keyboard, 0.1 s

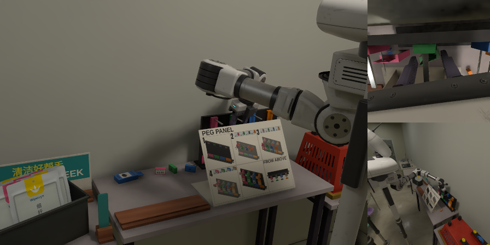R 233 532 1439, -19 96 21, 81 3 59, 48. Base. Camera 702, 1 34 94, 100 -4 0

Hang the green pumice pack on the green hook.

> x20
